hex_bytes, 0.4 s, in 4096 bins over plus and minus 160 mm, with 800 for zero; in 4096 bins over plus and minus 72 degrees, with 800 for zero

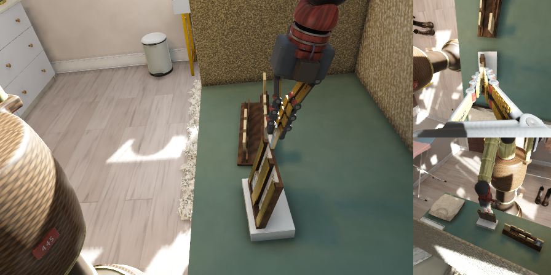R 95 399 495, -26 97 0, 97 26 3, 7. Camera 632, -8 64 77, 99 12 0

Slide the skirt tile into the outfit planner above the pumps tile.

7F580B8CA8177E97F8FF8
